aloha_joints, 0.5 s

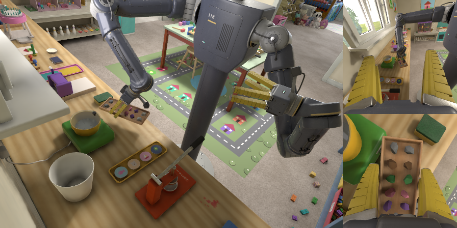R joints 93 20 -136 113 -142 91 -37, 501 -222 828, 19 -45 -87, -92 -38 0, 95. L joints 18 37 23 124 -87 103 -64, 406 278 1216, 12 -99 -7, -99 -12 -1, 110. Camera 1007 461 1542, -62 -44 -65, -67 73 15
[0.309, 0.652, 0.402, 2.160, -1.521, 1.796, -1.121, 1.00, 1.624, 0.345, -2.373, 1.977, -2.479, 1.596, -0.648, 0.86]

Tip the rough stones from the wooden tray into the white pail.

[0.309, 0.652, 0.402, 2.160, -1.521, 1.796, -1.121, 1.00, 1.815, 0.364, -2.296, 2.029, -2.331, 1.624, -0.823, 0.77]
